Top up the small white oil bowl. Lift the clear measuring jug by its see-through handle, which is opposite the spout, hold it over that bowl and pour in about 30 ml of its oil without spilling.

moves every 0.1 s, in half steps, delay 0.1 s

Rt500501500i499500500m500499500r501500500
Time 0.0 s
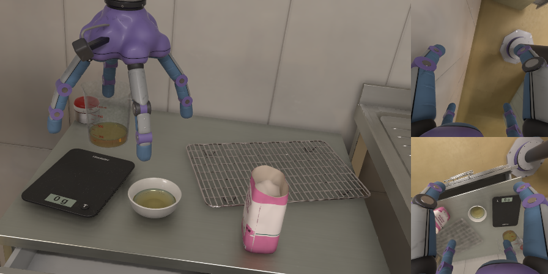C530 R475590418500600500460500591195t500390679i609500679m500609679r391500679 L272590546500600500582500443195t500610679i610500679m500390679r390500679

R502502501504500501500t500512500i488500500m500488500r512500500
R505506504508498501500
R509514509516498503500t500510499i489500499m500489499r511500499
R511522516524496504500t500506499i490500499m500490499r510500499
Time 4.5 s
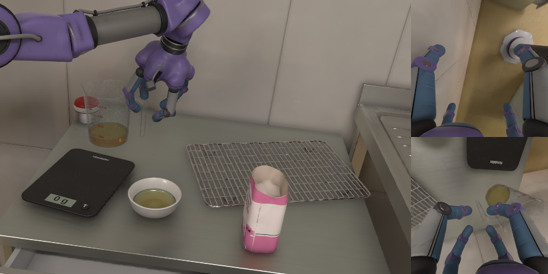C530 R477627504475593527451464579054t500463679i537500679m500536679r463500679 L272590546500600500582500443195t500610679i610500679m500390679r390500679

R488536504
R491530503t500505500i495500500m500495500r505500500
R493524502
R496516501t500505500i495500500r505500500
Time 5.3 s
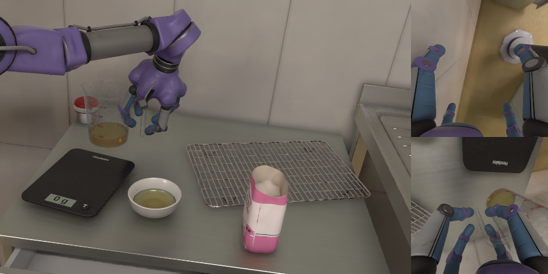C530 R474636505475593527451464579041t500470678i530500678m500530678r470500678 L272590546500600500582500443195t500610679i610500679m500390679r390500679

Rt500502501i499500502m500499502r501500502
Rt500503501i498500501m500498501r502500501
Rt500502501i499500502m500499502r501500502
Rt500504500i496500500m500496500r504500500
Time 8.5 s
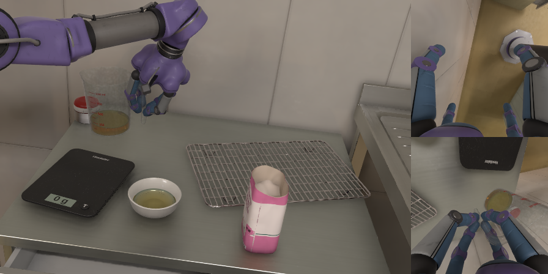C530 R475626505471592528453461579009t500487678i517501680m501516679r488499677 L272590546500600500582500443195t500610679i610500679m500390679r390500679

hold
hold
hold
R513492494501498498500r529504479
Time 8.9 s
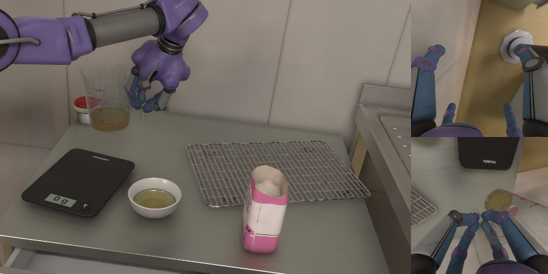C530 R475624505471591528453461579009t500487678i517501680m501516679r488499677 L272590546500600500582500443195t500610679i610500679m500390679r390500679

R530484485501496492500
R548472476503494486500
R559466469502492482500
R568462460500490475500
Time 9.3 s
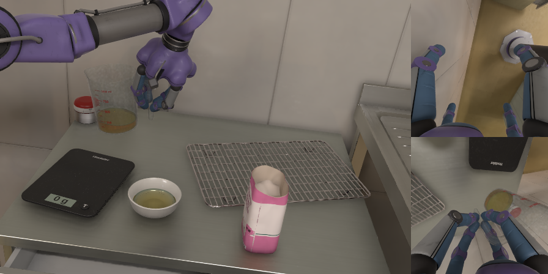C530 R482621501478593528447464577009t500487677i517501680m501516679r488500677 L272590546500600500582500443195t500610679i610500679m500390679r390500679

R572458455501490471500i463496472r529505480
R574458449499488470500
R569462445499486470500
R560468442499484470500
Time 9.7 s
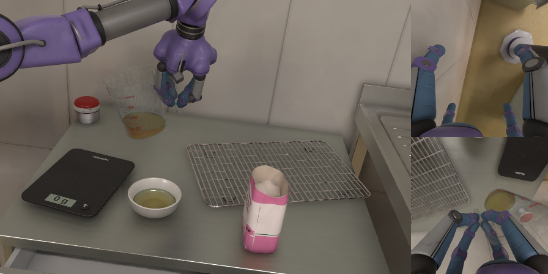C530 R496613492494596527436476573009t500487677i517501680m501516679r488500678 L272590546500600500582500443195t500610679i610500679m500390679r390500679

R548474440499484470500
R535480440499482470500
R522484440499480472500
R515488437501480473500i462496472m496464474r528505480
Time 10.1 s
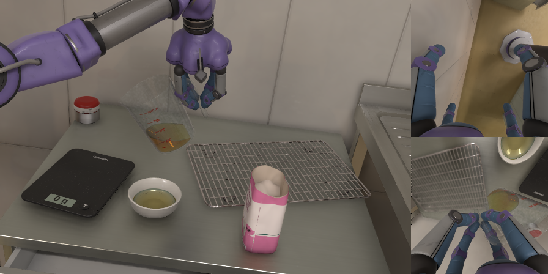C530 R508607480513596527423493564009t500487677i517501680m501516679r488500678 L272590546500600500582500443195t500610679i610500679m500390679r390500679

R513490435501480473500
R518494432499482472500
R526496435499484472500
R537498441498486474500
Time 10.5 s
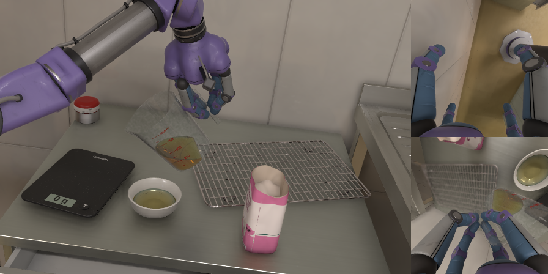C530 R513605464532590529415513551009t500487677i516501680m501516679r488500678 L272590546500600500582500443195t500610679i610500679m500390679r390500679

R542500449497490476500
R541500461497494478500r528506481
R532500468497496482500
R522502478498498487500
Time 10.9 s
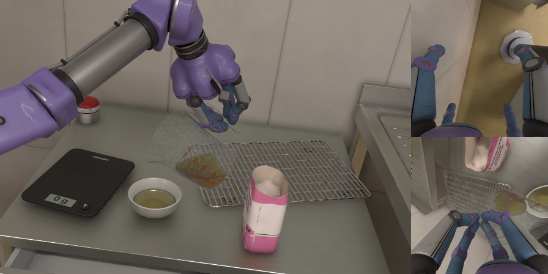C530 R522605454545584530415530544009t500487677i516501679m501516679r488500678 L272590546500600500582500443195t500610679i610500679m500390679r390500679

R515502486499498491500
R506500494
hold
hold
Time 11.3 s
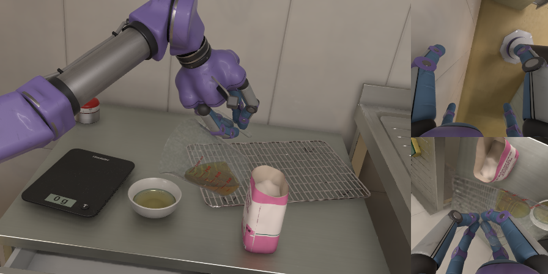C530 R525605452549582530417535543009t500487677i516501679m501516679r488500678 L272590546500600500582500443195t500610679i610500679m500390679r390500679

R500500500
hold
hold
Ri462496471m496464473r527507481
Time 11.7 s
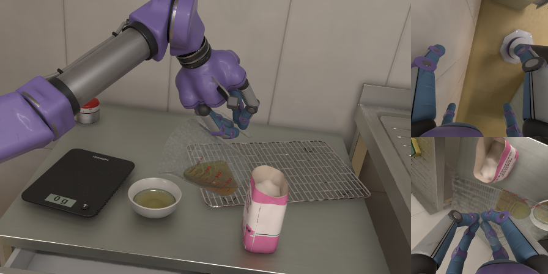C530 R525606452549582530417534543009t500487677i516501679m501516679r488500678 L272590546500600500582500443195t500610679i610500679m500390679r390500679

hold
hold
R501498498501508492500
R499498496501514485500
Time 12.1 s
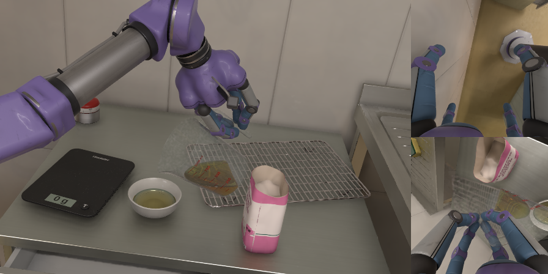C530 R525605451550581530417535544009t500487677i516502679m501516679r488500678 L272590546500600500582500443195t500610679i610500679m500390679r390500679

R489498494502510482500
R481494494504504480500
R477494492504502480500
R477494494504500482500
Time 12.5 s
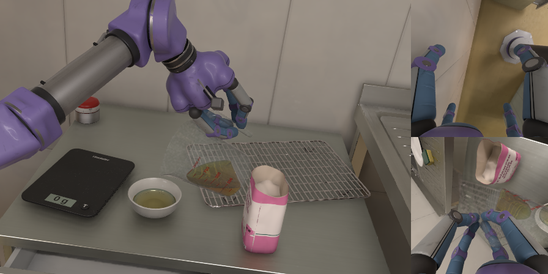C530 R523605450561574528425544549009t500487677i516502679m500516679r488500678 L272590546500600500582500443195t500610679i610500679m500390679r390500679

R480494496505498485500
R483494494504498489500
R487494496503500492500
R490496499502500494500t500520487r527508482
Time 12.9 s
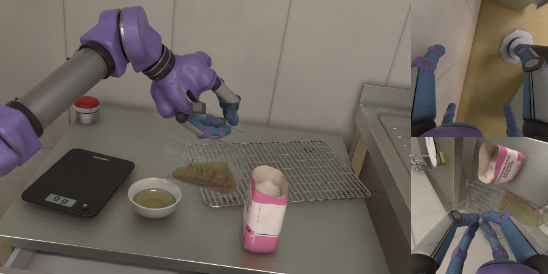C530 R519603449570565530430551551009t500487677i516502679m500516679r488500678 L272590546500600500582500443195t500610679i610500679m500390679r390500679

hold
R498498499
hold
hold
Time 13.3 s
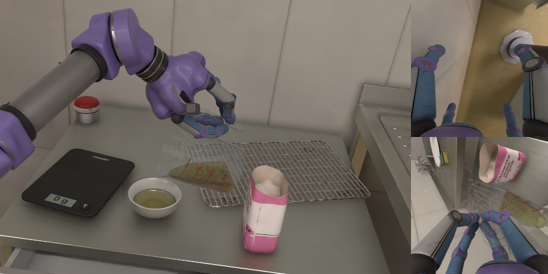C530 R518603449572563531432552551009t500487677i516502679m500516679r487500678 L272590546500600500582500443195t500610679i610500679m500390679r390500679

hold
Ri462494471r527509481
hold
hold
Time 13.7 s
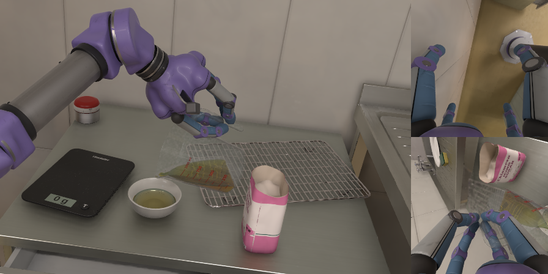C530 R518603449571563531432552551009t500487677i516502679m500516679r487500678 L272590546500600500582500443195t500610679i610500679m500390679r390500679

hold
hold
hold
R494496498499500496500
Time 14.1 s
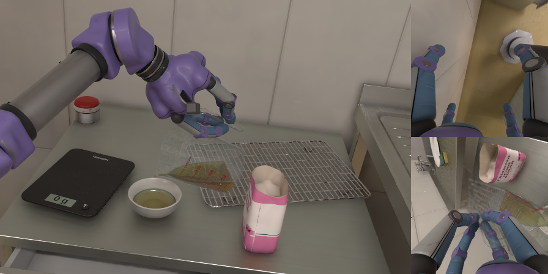C530 R518603449571563531432552551009t500487678i516501679m500516678r487500678 L272590546500600500582500443195t500610679i610500679m500390679r390500679

R490494499500500494500
R491496497502500494500
R492496497502500494500
hold
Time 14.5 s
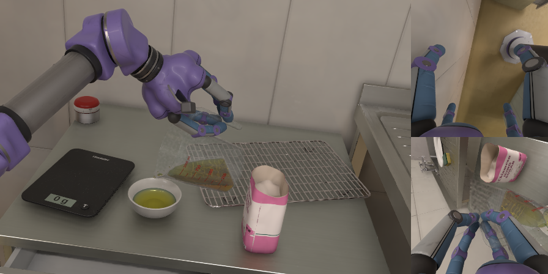C530 R517602449574560531434554551009t500487678i516501679m500516678r487500678 L272590546500600500582500443195t500610679i610500679m500390679r390500679

hold
hold
hold
hold
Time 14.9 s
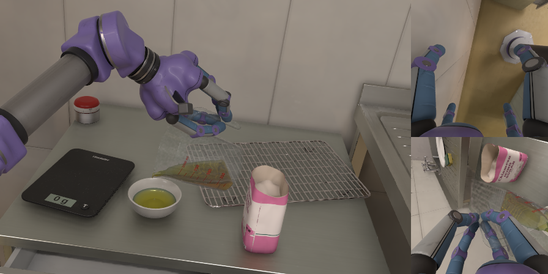C530 R516602449575559531435555552009t500487678i516501679m500516678r487500678 L272590546500600500582500443195t500610679i610500679m500390679r390500679

hold
hold
hold
hold
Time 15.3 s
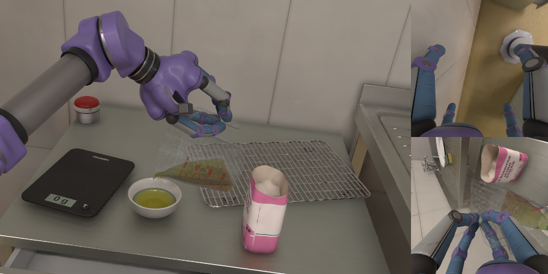C530 R516602449575559531435555552009t500487678i516501679m500516678r487500678 L272590546500600500582500443195t500610679i610500679m500390679r390500679

hold
hold
Ri462494471r527510482
hold
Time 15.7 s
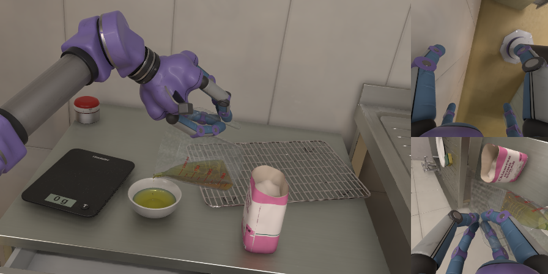C530 R516602449575559531435555552009t500487678i516501679m500516678r487500678 L272590546500600500582500443195t500610679i610500679m500390679r390500679

R496498499501498498500
R492496497501498496500
R492496497
R494496498501500496500
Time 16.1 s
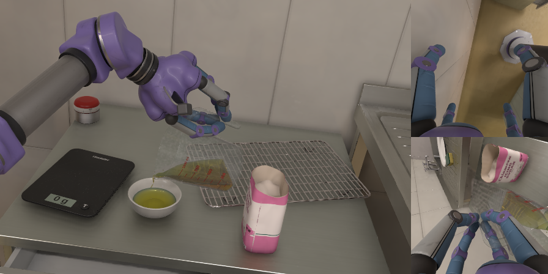C530 R516602448575558532435556551009t500487678i516501679m500516678r487500678 L272590546500600500582500443195t500610679i610500679m500390679r390500679

hold
R498500499
hold
hold
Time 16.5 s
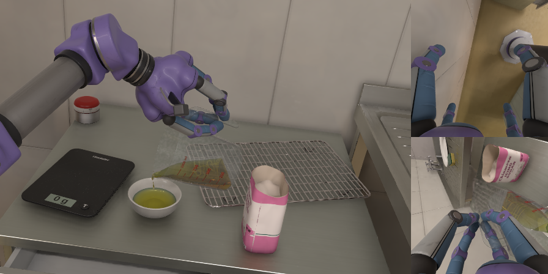C530 R515601448576556532436557552009t500487678i516501679m500516678r487500678 L272590546500600500582500443195t500610679i610500679m500390679r390500679

hold
hold
hold
hold
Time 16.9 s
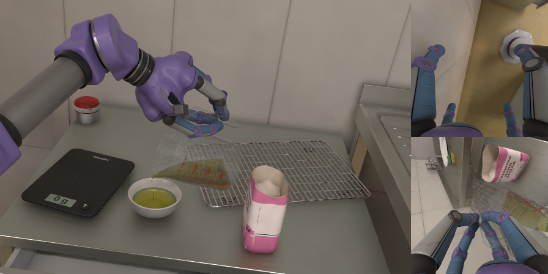C530 R515601448576556532436557552009t500487678i516501679m500516678r487500678 L272590546500600500582500443195t500610679i610500679m500390679r390500679

hold
hold
Rt499520487i462493471m496465474r527511481
R498498499
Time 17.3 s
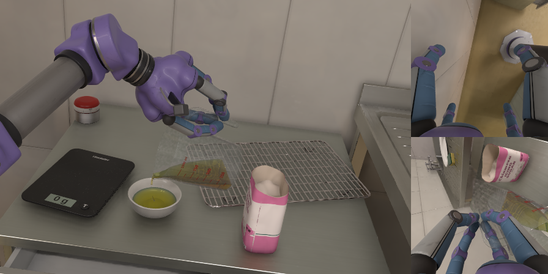C530 R515601448576556532436557552009t500487678i516501679m500516678r487500678 L272590546500600500582500443195t500610679i610500679m500390679r390500679

hold
R498498499501500498500
R498498499
hold
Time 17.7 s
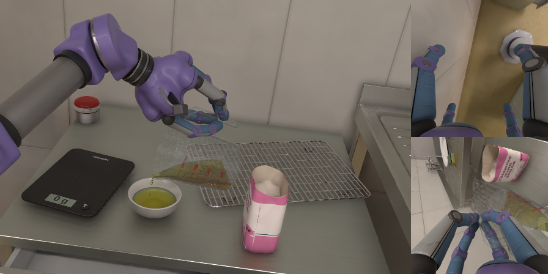C530 R515601448576556533436557552009t500487678i516501679m500516678r487500678 L272590546500600500582500443195t500610679i610500679m500390679r390500679

hold
hold
hold
R498498499
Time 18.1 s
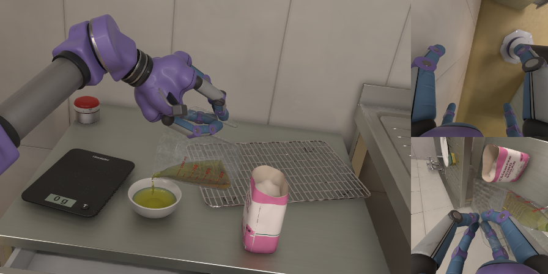C530 R515601448577555533437557552009t500487678i516501679m500516678r487500678 L272590546500600500582500443195t500610679i610500679m500390679r390500679

hold
hold
hold
hold
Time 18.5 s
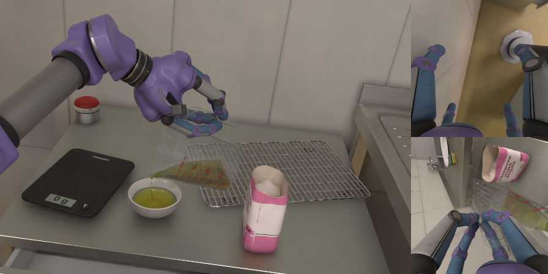C530 R514601448577555533437557552009t500487678i516501679m500516678r487500678 L272590546500600500582500443195t500610679i610500679m500390679r390500679

R500498500
hold
hold
hold
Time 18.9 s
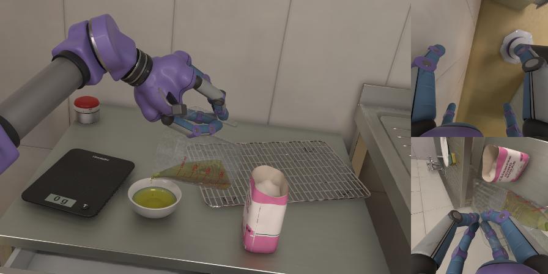C530 R514601448577555533437557552009t500487678i516501679m500516678r487500678 L272590546500600500582500443195t500610679i610500679m500390679r390500679

R498498499501500498500
R496498501503500497500
R494498500
R496498499501500498500
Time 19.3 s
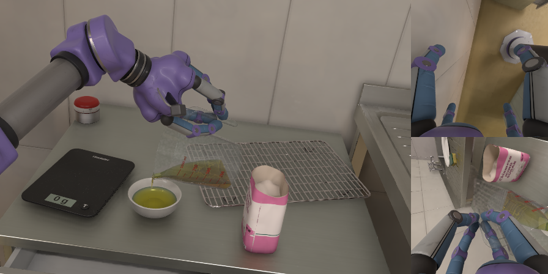C530 R514601448577554533437558552009t500487678i516501679m500516678r487500678 L272590546500600500582500443195t500610679i610500679m500390679r390500679

hold
hold
hold
hold
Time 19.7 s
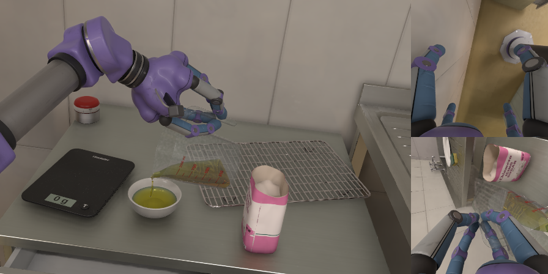C530 R514600448578553533438558553009t500487678i516501679m500516678r487500678 L272590546500600500582500443195t500610679i610500679m500390679r390500679

hold
R502500501499502502500
R518506504496502513500t499520487i462492471
R535512508494500525500t499520487
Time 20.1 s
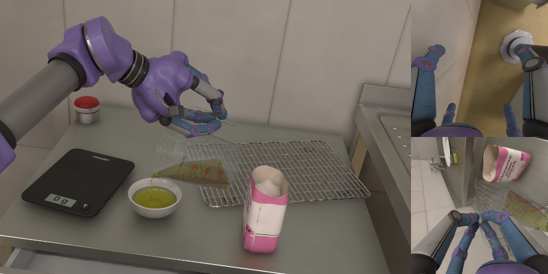C530 R514601448577555532437557553009t500487678i516501679m500516678r487500678 L272590546500600500582500443195t500610679i610500679m500390679r390500679

R544512513492500531500t499520487
R544512513490500535500t499520487
R540508513490500537500t499520487
R535504510492502535500t499520487
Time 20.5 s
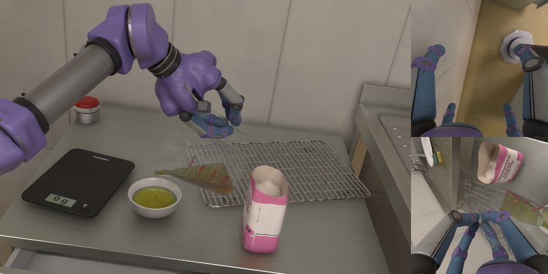C530 R522604450564571529427546550009t500487678i516501679m500516678r487500678 L272590546500600500582500443195t500610679i610500679m500390679r390500679

R523498508494504530500t499520487r528512481
R512492508496506526500t499520487
R506490508496506524500t499520487
R503490511498506525500t499520487r527511481
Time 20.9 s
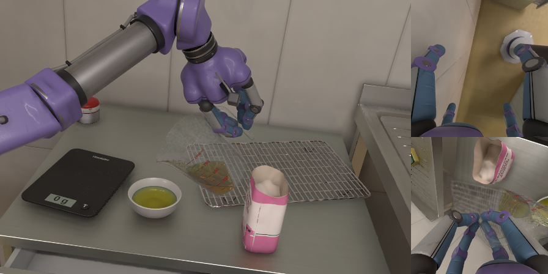C530 R527605452546585525419530550009t500487678i516501679m501516678r488500678 L272590546500600500582500443195t500610679i610500679m500390679r390500679

R497492520500508525500t499520487
R489492532501508528500t499520487m495465474
R476496553501512530500t499520487
R466500571502516530500t499520487
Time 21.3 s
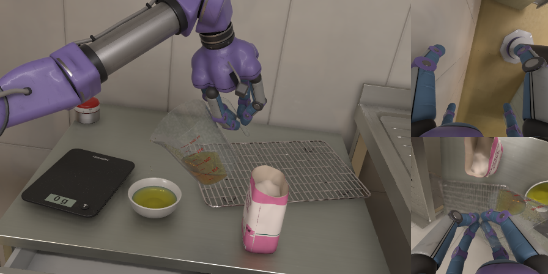C530 R526604456530592523417514554009t500487678i516501679m501516678r488500678 L272590546500600500582500443195t500610679i610500679m500390679r390500679

R454508586503520528500t499520487
R447514590504522527500t499520487
R440520590502520526500t499520487
R435524586502520526500t499520487
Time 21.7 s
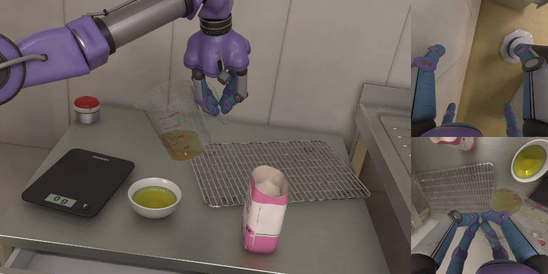C530 R516606473514596523424496565009t500487678i516501679m501516678r488500678 L272590546500600500582500443195t500610679i610500679m500390679r390500679

R430532578502520526500t499520487
R427538568501520528500t499520487
R422544558501518530500t499520487
R418548549500518532500t499520487
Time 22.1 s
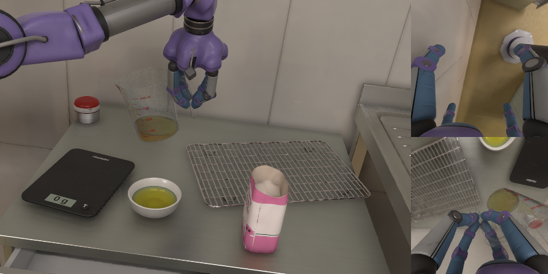C530 R501613490499597523437482575009t500487678i516501679m501516678r488500678 L272590546500600500582500443195t500610679i610500679m500390679r390500679

R422550537500516532500t499520487
R428548531499514527500t499520487
R437546523501512523500t499520487
R447542518499508521500t499520487
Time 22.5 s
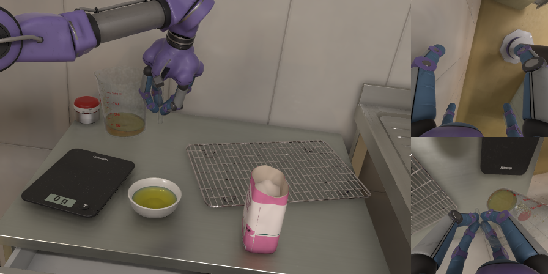C530 R483623499481595523452471582009t500487678i516501679m501516678r488500678 L272590546500600500582500443195t500610679i610500679m500390679r390500679

R465538509499506515500t499520487
R477532505501504511500t499520487
R489530501t499520487i462493471
R497524501t499520487
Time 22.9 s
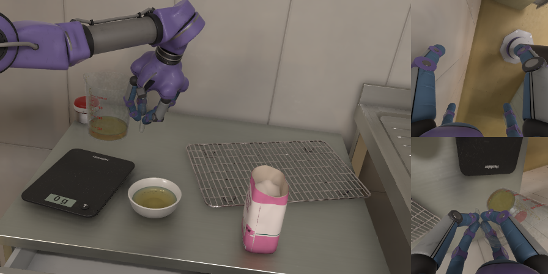C530 R474633502472593524460466585009t500487678i516501679m501516679r488500678 L272590546500600500582500443195t500610679i610500679m500390679r390500679

R500520500t499520488m494464474
R501514498t499520488r526511482
Rt499520487
R500500500t499520487m494464473r527511481
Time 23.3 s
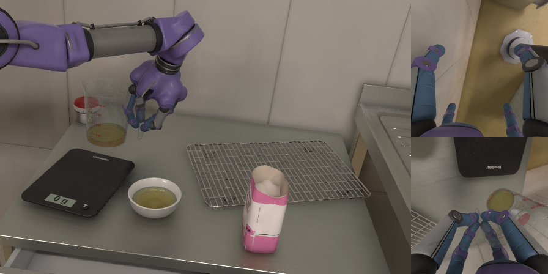C530 R474637502472593524460466585009t500487678i516501679m501516679r488501678 L272590546500600500582500443195t500610679i610500679m500390679r390500679

Rt499520487
Rt499520487
Rt499520487
R500500500t499515491i470497480m497472482r521503487
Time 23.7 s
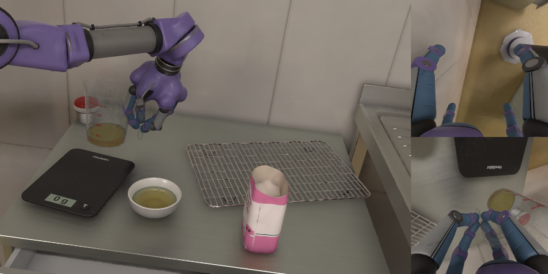C530 R474637502472593524460466585009t500487678i516501679m501516679r488501678 L272590546500600500582500443195t500610679i610500679m500390679r390500679

Rt500505497i489498494m498490495r507503496
Rt500499500i501500500m500501500r499500500
Rt500497500i503500500m500503500r497501500
Rt500495500i504500499m499504499r495501500
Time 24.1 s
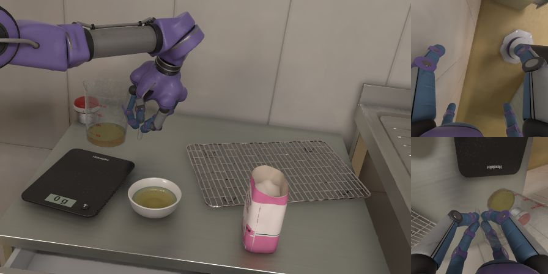C530 R474637502472593524460466585011t500486678i518501680m501517679r487500679 L272590546500600500582500443195t500610679i610500679m500390679r390500679

Rt500481501i515499498m498516499r480500500
Rt500478500i522498498m498524499r478500501
Rt500484500i518498499m499517500
Rt500494500i507499501m500507501
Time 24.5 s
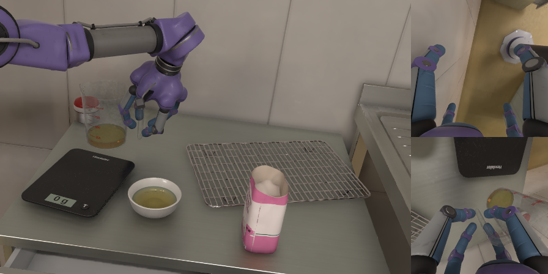C530 R474637502471593524460465585042t500469679i531501678m500531678r472500678 L272590546500600500582500443195t500610679i610500679m500390679r390500679

Ri500500501m500499501
hold
R503490499i498500500
R507478498
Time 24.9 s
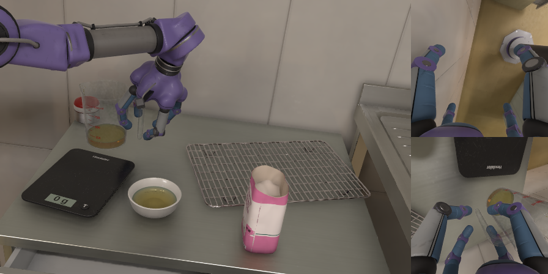C530 R474637502471593524460465585055t500463679i538500679m500537679r463500679 L272590546500600500582500443195t500610679i610500679m500390679r390500679

R512466496
R517456493
R520444492
R522432492
